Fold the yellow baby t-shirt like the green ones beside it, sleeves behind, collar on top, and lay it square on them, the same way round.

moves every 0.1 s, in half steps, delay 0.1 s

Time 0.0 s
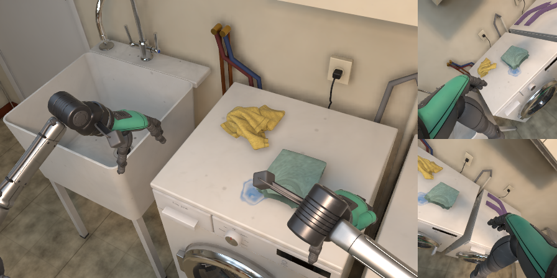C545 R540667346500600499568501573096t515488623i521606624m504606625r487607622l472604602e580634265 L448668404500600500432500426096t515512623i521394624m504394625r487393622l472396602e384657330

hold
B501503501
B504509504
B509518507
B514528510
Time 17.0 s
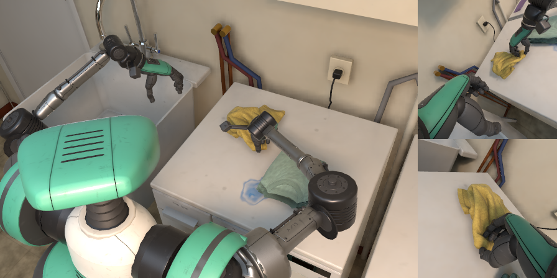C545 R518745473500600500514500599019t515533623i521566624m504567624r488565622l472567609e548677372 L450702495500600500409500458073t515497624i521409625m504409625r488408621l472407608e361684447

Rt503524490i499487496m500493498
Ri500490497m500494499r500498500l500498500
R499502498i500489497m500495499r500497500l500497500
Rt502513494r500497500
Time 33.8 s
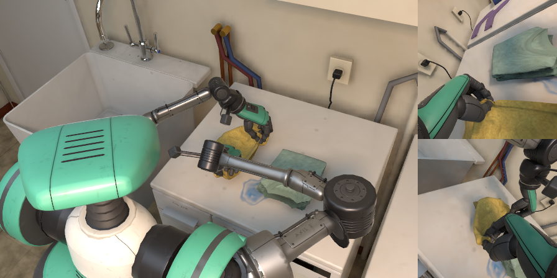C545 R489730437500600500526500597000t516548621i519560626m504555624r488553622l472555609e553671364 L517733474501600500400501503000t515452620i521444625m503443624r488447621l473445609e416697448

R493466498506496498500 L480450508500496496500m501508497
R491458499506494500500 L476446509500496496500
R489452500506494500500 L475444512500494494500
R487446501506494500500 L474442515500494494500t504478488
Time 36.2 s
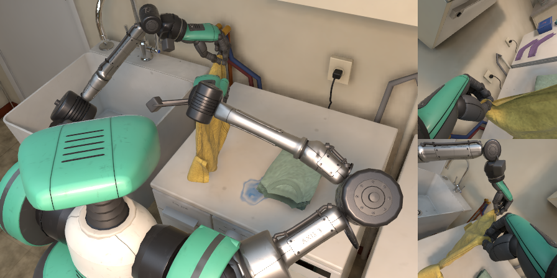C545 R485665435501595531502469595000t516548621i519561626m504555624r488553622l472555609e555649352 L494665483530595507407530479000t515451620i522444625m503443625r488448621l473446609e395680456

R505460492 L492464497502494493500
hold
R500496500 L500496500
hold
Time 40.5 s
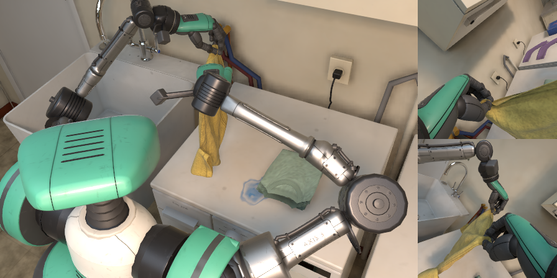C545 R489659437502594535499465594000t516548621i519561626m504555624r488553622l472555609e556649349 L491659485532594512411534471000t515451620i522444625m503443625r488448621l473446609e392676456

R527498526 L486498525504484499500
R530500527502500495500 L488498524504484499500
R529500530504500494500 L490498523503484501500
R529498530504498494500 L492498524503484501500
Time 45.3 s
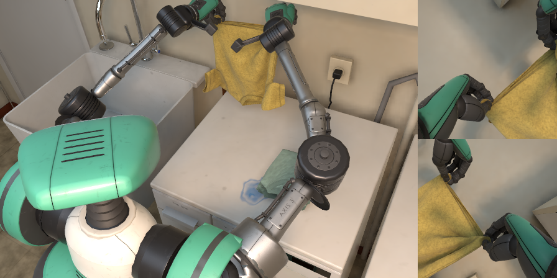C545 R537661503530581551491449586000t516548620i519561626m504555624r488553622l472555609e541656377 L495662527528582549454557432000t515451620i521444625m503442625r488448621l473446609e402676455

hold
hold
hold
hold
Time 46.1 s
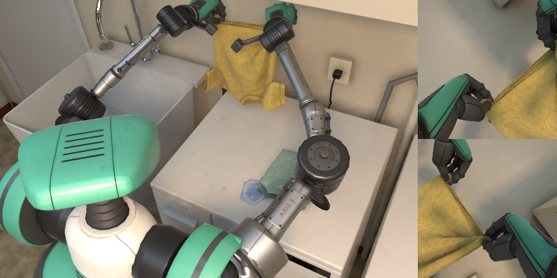C545 R537661503530581551491449586000t516548620i519561626m504555624r488553622l472555609e541656377 L495662527528582549454557432000t515451620i521444625m503442625r488448621l473446609e402676455

hold
hold
hold
hold
R498512494498500501500 L496512495
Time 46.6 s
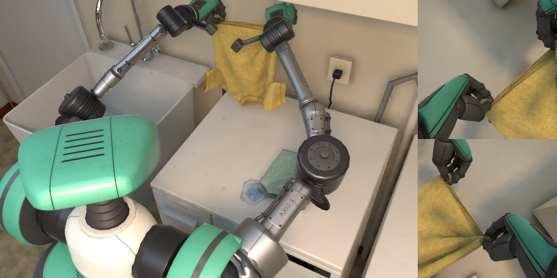C545 R537661503530581551491449586000t516548620i519561626m504555624r488553622l472555609e541656377 L495662527528582549454557432000t515451620i521444625m503442625r488448621l473446609e402676455

R495526487496498501500 L492524490498500501500
R493534483496498501500 L490532487
R493534481497498503500 L488532485498500501500
R492536480495500504500 L486534482496500501500
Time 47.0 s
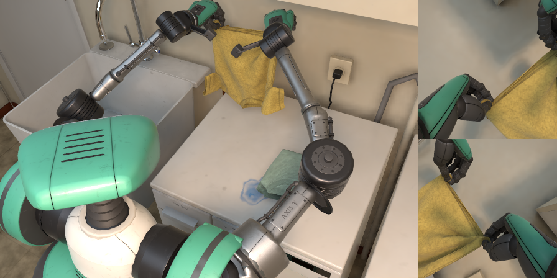C545 R536667500528582550491451587000t516548620i519561626m504555624r488553622l472555609e544658374 L493667525528583549454556431000t515451620i521444625m503442625r488448621l473446609e398680455

R489538478494500502500 L486536480496498501500
R486538475494498500500 L485538478496498501500
R485540474494498500500 L482540477494498502500
R482540471494496502500 L480540471494496502500e469514497
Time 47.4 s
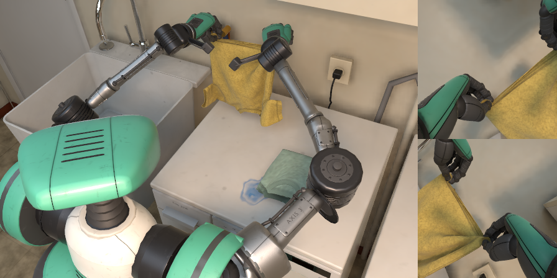C545 R533674496527584547491453588000t516548620i519561626m504555624r488553622l472555609e547660372 L491674521527584547454554430000t515451620i521444625m503442625r488448621l473446609e394684455

R479544468493496503500 L479542468494496502500
R477544464493498503500 L477544464492498501500
R477544464494498502500 L475544463492498501500
R477544464494496500500 L475542463494496502500
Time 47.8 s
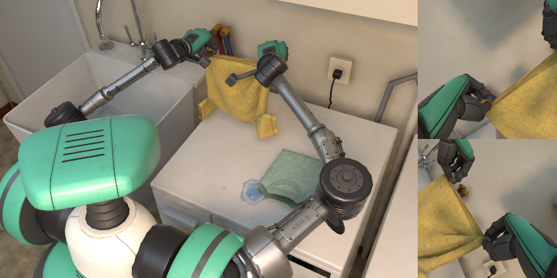C545 R529683489525586544490457590000t516548620i519561626m504555624r488553622l472555609e550664367 L486683514526586544455551426000t515451620i521444625m503442625r488448621l473446609e387688454

R475544463492496501500 L477542462494496502500
R477542462494496500500 L479542463494498502500
R478542461494496500500 L477542464495500504500
R478542461494494500500 L478540461495500504500
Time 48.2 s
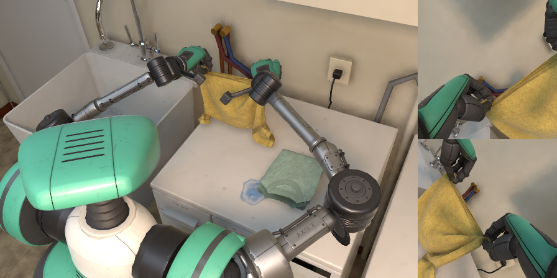C545 R524694480523588541487461591000t516548621i519561626m504555624r488553622l472555609e554668361 L481694505524588541456547423000t515451620i521444625m503442625r488448621l473446609e379693451

R478540461494494502500 L478540461495500504500
R480542460494496502500 L478540459494500502500
R480540459494496500500 L480540459494500502500e468504489
R479540457494494500500 L478538459495500504500
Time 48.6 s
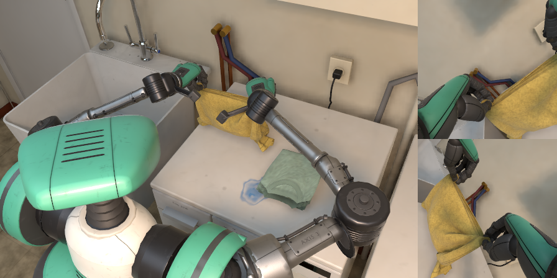C545 R519703471521590538484465592000t517548621i519561626m504555624r488553622l472555609e557671356 L476703496522590538455544422000t515451620i521444625m503442625r488448621l473446609e372696449

R480536460494494500500 L478536461
R486522475 L487524473
R495508491 L496508491498500501500
L500500500
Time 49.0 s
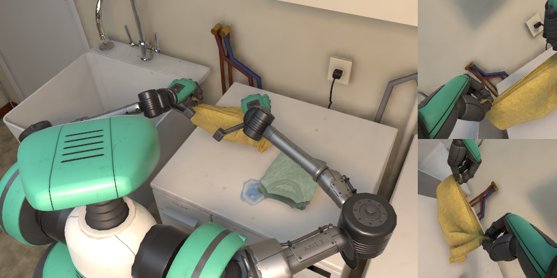C545 R516708464520591536481468593000t517548621i519561626m504555624r488553622l472555609e558672353 L473709489521591536454542421000t515451620i521444625m503442625r488448621l473446609e369697447

hold
hold
hold
hold
R492518484497498499500 L492516484498500501500
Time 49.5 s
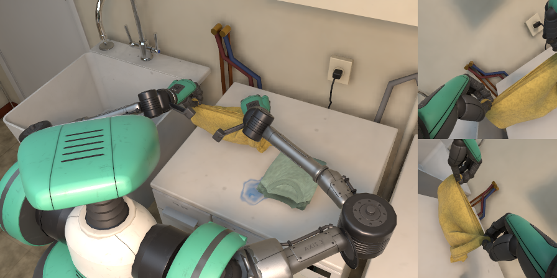C545 R516709464520591536481468593000t517548621i519561626m504555624r488553622l472555609e558672353 L473709489521591536454541421000t515451620i521444625m503442625r488448621l473446609e369697447

R483536468496494500500 L481534469494500502500
R480542460494494500500 L477542462495500504500
R480540460494494500500 L477540462495500504500
R479540463492494501500 L479540463495500504500
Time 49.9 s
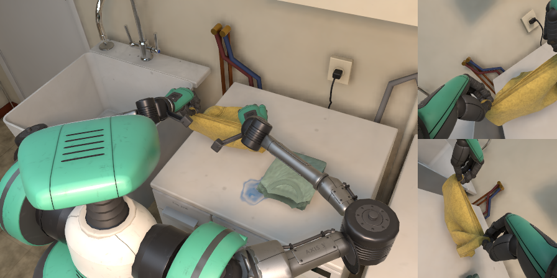C545 R513715459519592534478470593000t517548621i519561626m504555624r488553622l472555609e559674350 L470715484520592533454539420000t515451620i521444625m503442625r488448621l473446609e365698445

R480538465492494501500 L480538465495500504500
R480536465494494500500 L480534465494500502500
R482534464494494500500 L480534465494500502500
R482532466494494500500 L480530465495498504500
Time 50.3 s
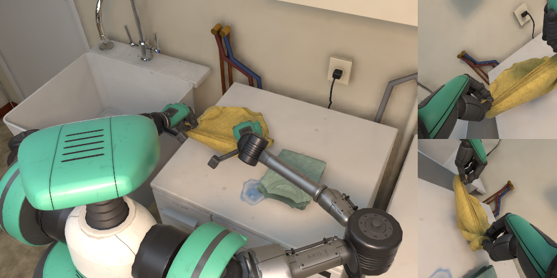C545 R508724450517594530474475593000t517548621i519561626m504555624r488553622l472555609e560678346 L465724475518594529453534419000t515450620i521444625m503442625r488448621l473446609e359699441

R482530466494494500500 L481528467495498504500
R482528466493494503500 L482528466493500505500
R483526468493494503500 L481528469493500505500e485494495
R482526471493494503500e502500493 L481526469493500505500
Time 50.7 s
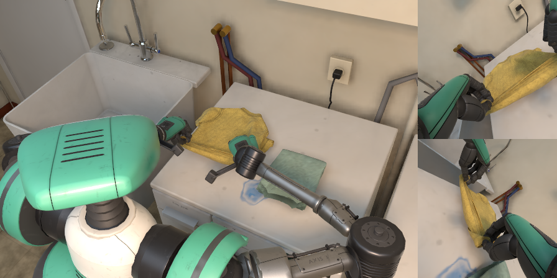C545 R505730444515595526470479593000t517548621i519561626m504555624r488553622l472555609e561679344 L462729468515595526452530417000t515450620i521444625m503442625r488448621l473446609e357700440

R481524469493494503500 L484522470493500505500
R484522470493496503500 L484522470493500505500
R484522470493496503500 L484522470493500503500
R485522472493494503500 L484520470493500503500
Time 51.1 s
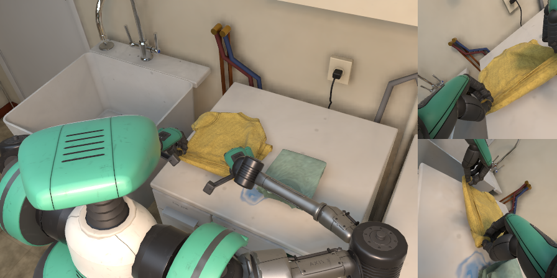C545 R501735437512597522467483593000t517548621i519561626m504555624r488553622l472555609e561680342 L458735462512597522452525416000t515450620i521444625m503442625r488448621l473446609e355699438

R485520472493494503500 L485518472493500505500
R485518472493494503500 L485518472493500505500
R487514473493496503500 L485516474493500505500
R492508484 L492508484
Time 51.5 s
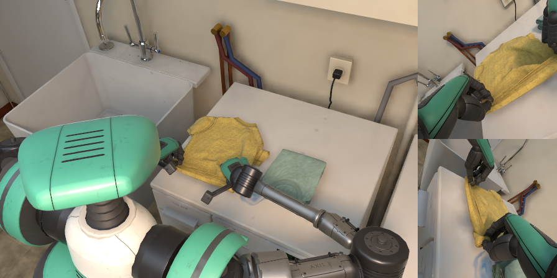C545 R497740430509598516463488592000t517548621i519561626m504555624r488553622l472555609e561681339 L454740454509598516451519415000t515450620i521444625m503442625r488448621l473446609e352699436

L496502495
R500500500
hold
hold
hold
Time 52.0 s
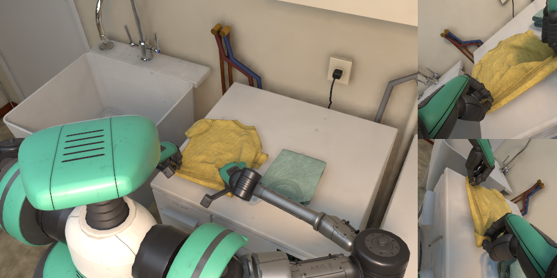C545 R496740428509598515463489592000t517548621i519561626m504555624r488553622l472555609e561681339 L453740453509599515451517415000t515450620i521444625m503442625r488448621l473446609e352699436

R499500498497498499500t502519491i501481493m500495498 L500500500498500501500t504482490i499515494
Rt500506497i501488496m500499499r500503500l500504500 L499500498t502495497i499508497m501504498r500497500l500497500
R499500498498500501500t499491503i501496499m500503501r500507500l500506500 L499500498496502501500t501510503i499499500m501499500r500493500l500494500
R500500496t498486504i500498500m500504501l500506500 Lt500515504i498497500
R500498496499500503500t498481503i501503499m500508501r500508500l500507500 L497500499497500503500t501520504i499492501m501495500r500492500l500492500
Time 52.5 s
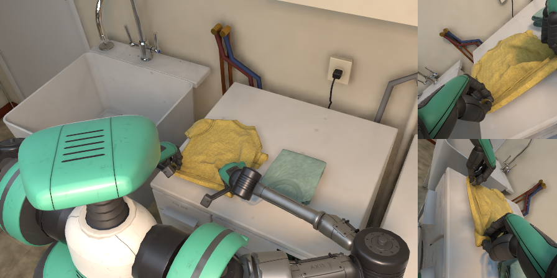C545 R496741428509599514462490592000t517544622i521559626m504557625r488557622l472559609e561681339 L453740453508599513450515415000t514455621i522443625m504442625r488443621l473442609e352699436

Rt498489502i501502500m500503501r500503500l500503500 L497500499497500503500t500512503i500496501m500497501r500497500l500496500
R499498498498500501500t499492500i500506500m500506500r500506500l500507500 L499500498496500501500t500509501i500494501m500494501r500494500l500493500
Rt500499500i500503500m500502500r500502500l500503500 L499500498496500501500t500502500i500498500m500498500r500497500l500497500
R499500498498500501500t500496500i500506500m500506500r500506500l500507500 L499500498496500501500t500504500i500494500m500494500r500493500l500493500
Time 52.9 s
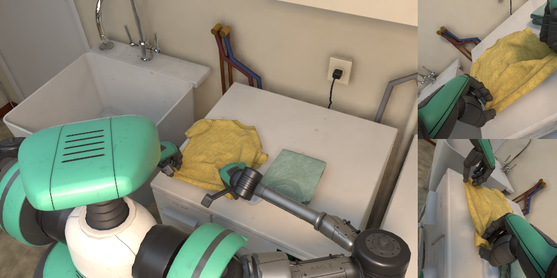C545 R496740427508599513462491592019t515529624i521563625m504563625r488564622l472566609e561680339 L453741452506599511450512414020t515471625i521437626m504437626r488437621l473434609e352699437

R499498498498500501500t500499500i500502500m500502500r500502500l500502500 L499498498496500501500t500500499i500499500m500499500r500499500l500499500
R499492498496502501500t500495500i500506500m500505500r500506500l500505500 L500490500495504504500t500505500i500495500m500494500r500495500l500495500
R499484498495504504500t500498500i500502500m500501500r500502500l500501500 L498482501493508505500t500501500i500499500m500499500r500499500l500499500
R500472500495506504500t500494500i500505500m500505500r500505500l500505500 L497472499493510505500t500506500i500494500m500494500r500494500l500494500
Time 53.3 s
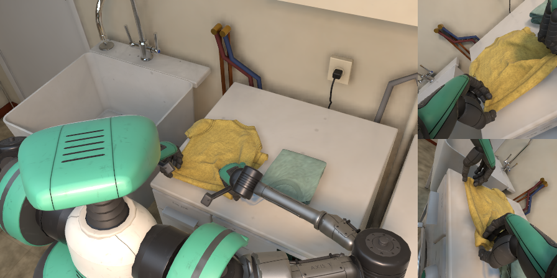C545 R496739427507599511463493593027t515526624i521568625m504568625r488569622l472571609e562680339 L453739452504600507448508415027t515474624i521432626m504432626r488432621l473430610e352698437

R499464498495506504500t500498500i500501500m500502500r500502500l500502500 L499464498493510505500t500502500i500499500m500499500r500498500l500498500
R499458498495506504500t500495500i500505500m500505500r500505500l500505500 L500460500491510505500t500506500i500495500m500494500r500494500l500494500
R500458500495508504500t501498500i500502500m500502500r500502500l500502500 L499460503491510505500t500501500i500499500m500499500r500499500l500499500
R503462503495514504500t501496500i500504500m500504500r500503500l500504500 L500462504495512504500t500504500i500496500m500496500r500497500l500497500
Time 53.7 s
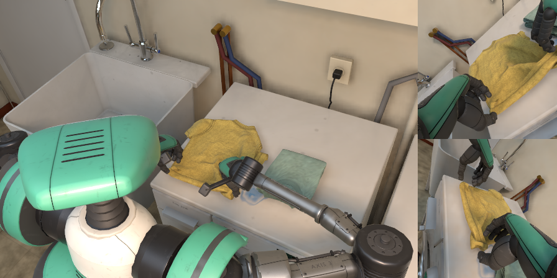C545 R496732426504600507468495594035t514522624i521572625m504572625r488573622l472575609e562676339 L452732452501600501442501419035t515478624i521428626m504428626r487427621l472425610e353694439

R507466506497518503500t500498500i500502500m500502500l500502500 L502464510498514501500t500501500i500499500m500499500r500499500l500499500
R513466512498520501500t500498500m500502500r500502500 L505466517500514500500t500503500i500497500m500498500r500498500l500498500
R520466518498522501500t500498500i500501500m500501500l500501500 L508468525500514500500
R528466523497522503500 L512466532500514500500m500498500r500498500l500498500
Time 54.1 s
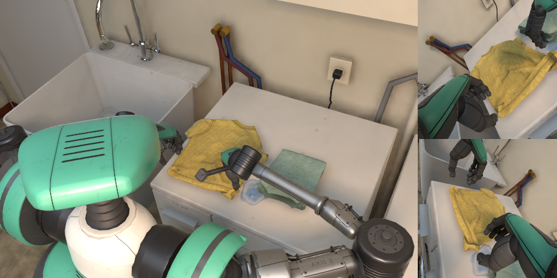C545 R498725428503600504479496598040t515519624i521575625m504575625r488575622l472577610e562674341 L453725454500600500435499424039t515480624i521426626m504426626r487425621l472424610e352692440

R535466529497522503500i500501500m500501500r500501500l500501500e498480511 L513466540500514500500e508486510
R539466534499522503500e498478511 L516466547502516499500
R543466539498522501500t500499500i500501500m500501500r500501500l500501500 L519468555502516499500t500501500i500499500
R549466543498522501500 L521468558499514498500
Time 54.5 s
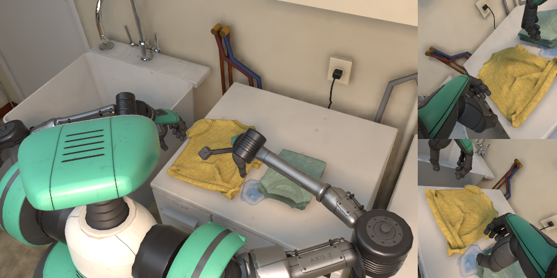C545 R505718434502600502495498600043t515518624i521576625m504576626r488576622l472578610e561670343 L455718462500600500427500432042t515482624i521425626m504424626r487424621l472422610e355690442

R553464548499522503500r500501500l501501500 L521466565499514498500t500501500m500499500r500499500l500499500
R556466551499522503500 L522466569500514500500
R553468548498520501500 L524468566502514499500
R535478529500512500500 L517480543
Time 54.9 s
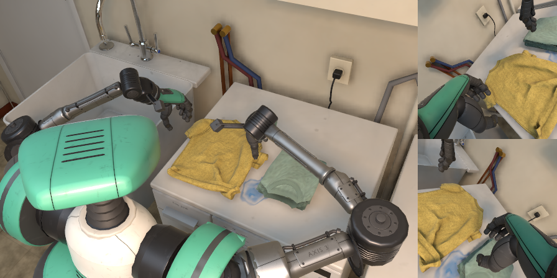C545 R517710445500600500513500599044t515517624i521576625m504576626r487577622l473579610e559667349 L461710478500600499419499441044t514482624i521424626m504423626r487423621l472421610e364690447

R513492510500504500500 L506492515
hold
hold
L512512519500494500500
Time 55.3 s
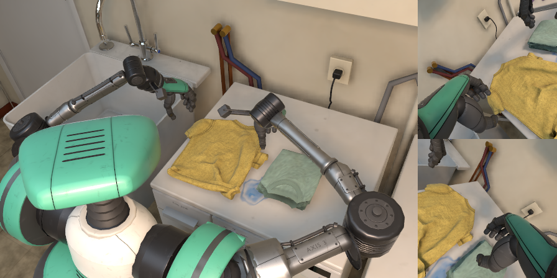C545 R520709448500600499517501599044t515517624i521576625m504576626r487577622l473579610e559667350 L462709482500600500418500443044t514483624i521424626m504423626r487423621l472421610e365690448

L527524541500488500500i500501500m500501500r500501500l500501500
L533528547500484500500
R500500500 L531526546500484500500t501499500
L527526541500484500500
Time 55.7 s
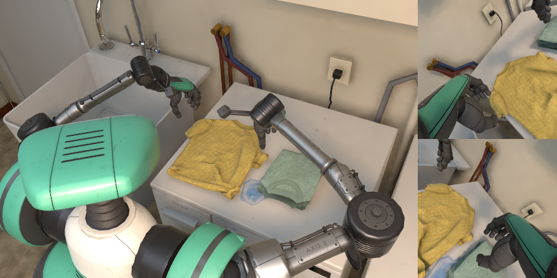C545 R520709448500600499517500599044t515517624i521576625m504576626r487577622l473579610e559667350 L466713489500600500422500437044t514483624i521424626m504424626r487423621l472422610e371692449

L525526537502484499500i500501500m500501500r500501500l500501500
L524526534502482499500t500499500
L521528531502484499500r500501500
L518528525502484499500t500499500
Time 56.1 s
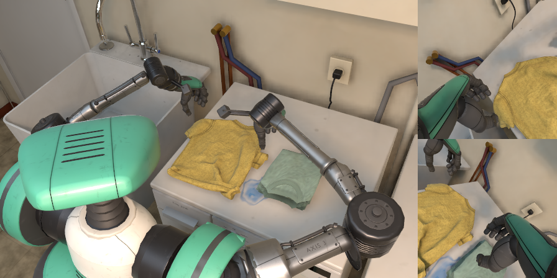C545 R520709448500600500517500599044t515517624i521576625m504576626r487577622l473579610e559667350 L472719498500600500432500427042t515482624i521425626m504425626r487424621l472422610e380695451

L514528520500484500500m500501500r500501500l500501500
L513528516500488500500e516502502
L510528515502492499500t500499500i500501500
L510528513502494499500
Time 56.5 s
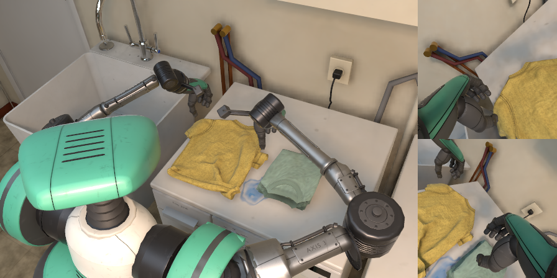C545 R520709448500600499517500599044t515517624i521576625m504576626r487577622l473579610e559667350 L475725502500600500439500421041t515481624i521425626m504426626r487425621l472423610e383696451

L508530514500494500500r500501500
L507530512500494500500
L505528509500494500500m500501500l500501500
L504528505500494500500
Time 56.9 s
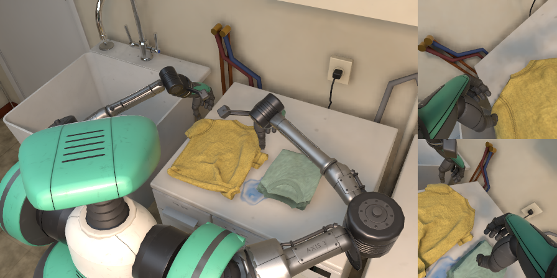C545 R520709448500600500517500599044t515517624i521576625m504576626r487577622l473579610e559667350 L477731505500600500442500418039t515480624i521426626m504426626r487426621l472423610e386697451

L503528503500494500500
L503518501
hold
hold
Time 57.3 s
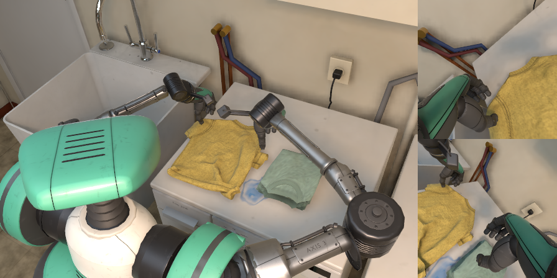C545 R520709448500600499517500599044t515517624i521576625m504576626r487577622l473579610e559667350 L477737506500600500445500416039t515480624i521426626m504427626r487426621l472424610e387699451

hold
L509504501502494499500t500499500i500501500
L519510499502490499500m500501500r500501500
L523512499500488500500
L523510499500488500500i500501500l500501500
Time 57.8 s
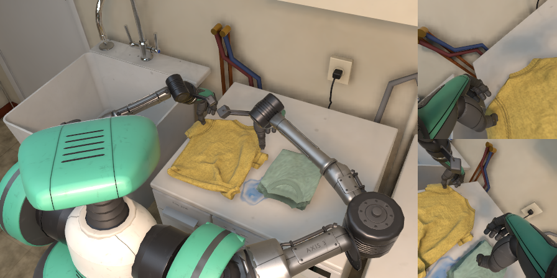C545 R520709448500600499517500599044t515517624i521576625m504576626r487577622l473579610e559667350 L480738506500600500449501414038t515480624i521427626m504427626r488427621l472424610e391700450

L523510499500486500500t500499500
L523510498500488500500
L513506499500492500500
L504502500
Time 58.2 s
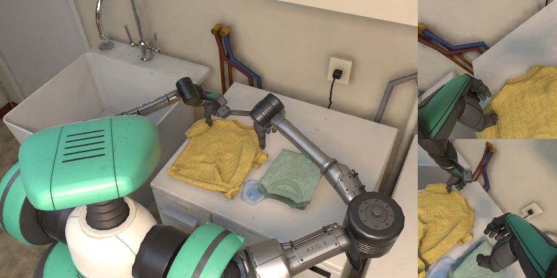C545 R520709448500600499517500599044t515517624i521576625m504576626r487577622l473579610e559667350 L485740506500600500457500410036t515479624i521428626m504428626r488427621l472425610e396701450

hold
hold
L499500498
L500504500
L500510500
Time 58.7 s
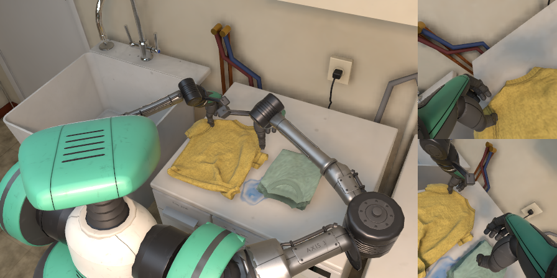C545 R520709448500600499517500599044t515517624i521576625m504576626r487577622l473579610e559667350 L485741506500600500458500409036t515479624i521428626m504428626r488427621l472425610e396701450

L500512500
L500512500
L500510500
L499510498
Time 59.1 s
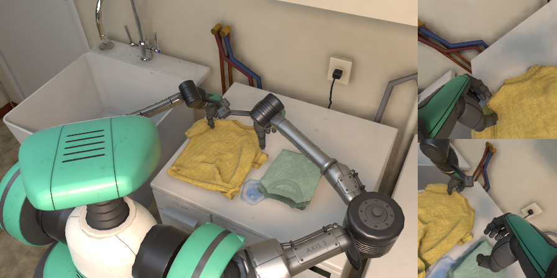C545 R520709448500600499517500599044t515517624i521576625m504576626r487577622l473579610e559667350 L485743506500600500458500409036t515479624i521428626m504428626r488427621l472425610e396702450

L499510498
L500500500
hold
L499500503
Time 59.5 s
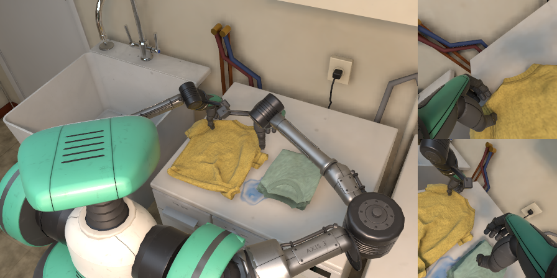C545 R520709448500600500517500599044t515517624i521576625m504576626r487577622l473579610e559667350 L485744506500600500458500409036t515478624i521428626m504428626r488427621l472425610e397702450

hold
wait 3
L500502500
Lt500498500i500502500m500502500r500502500l501502500
L499504498t500495499i500504499m500502499r500507500l501507500
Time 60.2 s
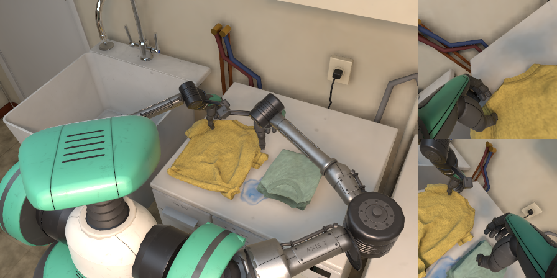C545 R520709448500600500517500599044t515517624i521576625m504576626r487577622l473579610e559667350 L485744506500600500458500409036t515479624i521428626m504428626r488427621l472425610e396702450

Lt500498500i500503500m500503500r500501500l500501500
Lt500494499i500504499m500502499r500505500l500505500
Lt501482496i500509498m500505499r500504500l500504500
Lt503470490i500516495m500508497r500505500l500505500
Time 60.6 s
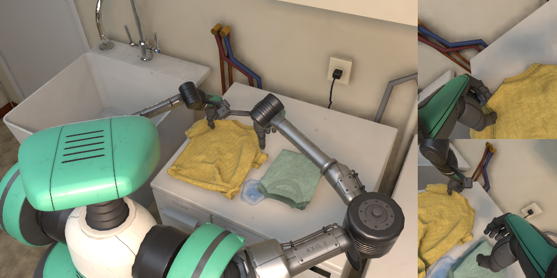C545 R520709448500600500517500599044t515517624i521576625m504576626r487577622l473579610e559667350 L485744506500600500458500409023t515471623i521434625m504432625r488433621l472431610e396703449

L501504502m500508498r500504500l500504499
L500502500t501491497i500506499m500505499r500504500l500504499
L499502498t500501501i499502500m500501501r500504500l500504500
L500502500t499504502i499501501r500504500l500504500
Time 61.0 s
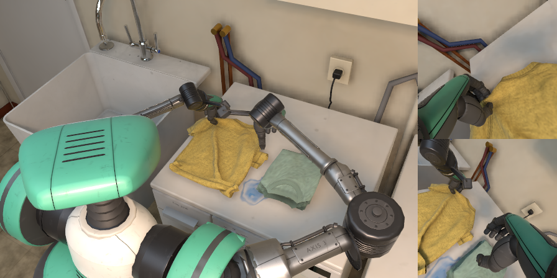C545 R520709448500600499517500599044t515517624i521576625m504576626r487577622l473579610e559667350 L485745506500600500458500409002t516457619i521441623m504439623r488438621l472436609e396703449

L500504500t499506503m500500501r500504500
L498506501t499506503i500499501l500503500
Lt500506502r500502500
Lt500506502m500500501r500502500l500502500
Lt499506502i500498501
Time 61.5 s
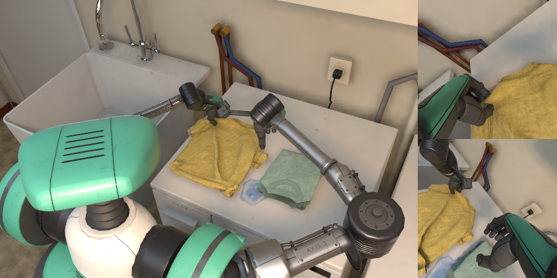C545 R520709448500600500517500599044t515517624i521576625m504576626r487577622l473579610e559667350 L485744506501600501458501409005t516461622i521442624m504439624r488442621l472440609e396703449

Lt499507502i500497501m500499501r500499500l500498500
L499506498t499509502i500495501m500496501r500494500l500494500
Lt499510502i500494501m500495501r500491500l500492500
Lt500509502i500494501l500493500
L498506501t500509502m500497500
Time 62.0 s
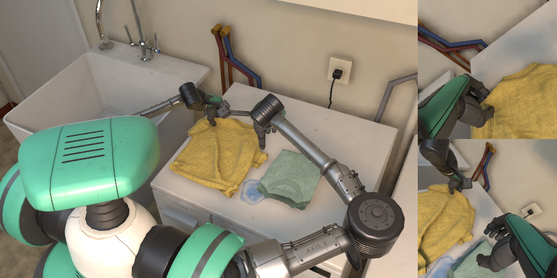C545 R520709448500600500517500599044t515517624i521576625m504576626r487577622l473579610e559667350 L485744506501600501458501409015t515466623i521437625m504436625r487437621l472435609e396703449

Lt500505502i501499500m500499500r500502500l500502500
Lt500498500i500503499m500502499r500506500l500506500
L499506498t501491498i500507498m500504499
Lt502485496i499509498m500505499
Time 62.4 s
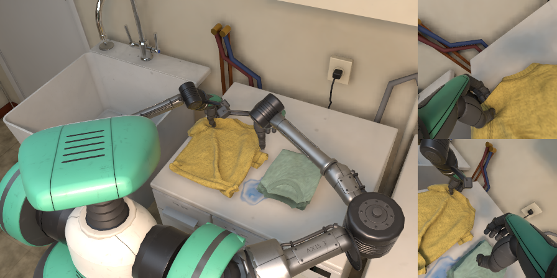C545 R520709448500600500517500599044t515517624i521576625m504576626r487577622l473579610e559667350 L485744506500600500458501409018t515468624i521436625m504435625r487437622l472435609e396703449

Lt502483494i500509498m500505499
Lt503480491i500511496m500507498r500501500l501501500
Lt502484493i500509497r500502500l500502500
Lt501488495i499508497m500503499r500503500l500503500
